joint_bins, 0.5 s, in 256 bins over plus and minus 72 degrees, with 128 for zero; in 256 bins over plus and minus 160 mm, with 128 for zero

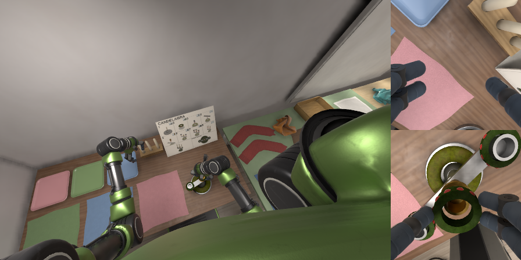R joints -11 -33 126 31 -69 124, 279 -132 207, -1 -2 -100, -47 -88 3, 45, tips 0 -31 145, 12 31 147, -12 31 147. L joints 3 3 101 32 -80 128, 523 184 241, -1 -1 -100, 64 -77 0, 61, tips 0 40 145, 12 -39 146, -12 -38 146. Torso joints 808. Base. Head -20 58. Camera 97 -24 1039, 50 -18 -85, -34 -94 0

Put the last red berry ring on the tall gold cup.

128 128 128 128 128 128 60 128 128 128 128 128 128 128 128 128 126 147 100 119 145 142 123 128 128 128 128 128 128 128 128 128 128 128 128 128 128 128
